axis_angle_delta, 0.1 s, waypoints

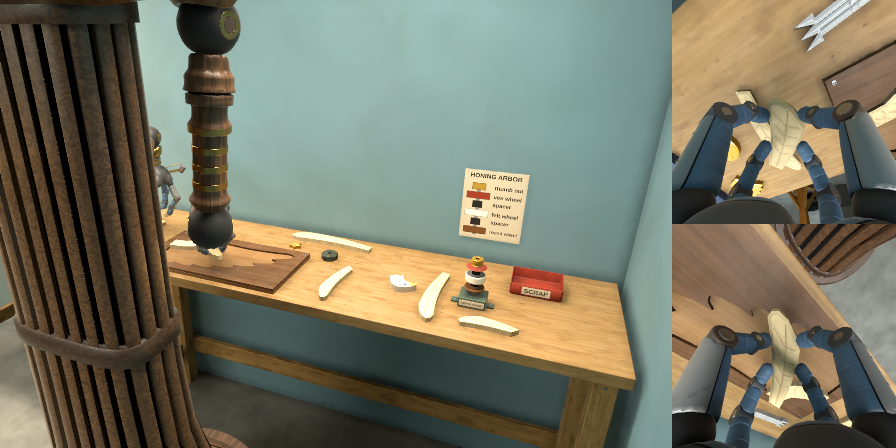R 419 53 943, 5 6 -100, 1 100 6, 53, tips 0 -36 178, 37 0 178, 1 36 178, -36 -1 179. L 588 406 953, 0 0 -100, 27 -96 0, 61, tips 0 41 179, 40 -1 178, 1 -40 178, -41 0 179. Base. Camera -871 -900 1664, 86 34 -38, 37 -93 0

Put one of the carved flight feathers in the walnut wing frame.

right position: -0.3 2.7 0.0; rotation: 0.04 -0.03 1.00 8.7; gripper: 3.9; thumb: 0.0 0.3 -0.1; index: -0.8 -0.5 -0.3; middle: -0.5 -0.6 -0.2; ring: 0.6 0.5 -0.2
left position: 0.1 -0.1 0.0; rotation: -0.02 -0.01 -1.00 0.8; gripper: 4.6; thumb: 0.0 -0.4 -0.2; index: -0.5 0.5 -0.2; middle: -0.6 0.4 -0.1; ring: 0.9 -0.3 -0.3
base: 0.0 0.0 0.0
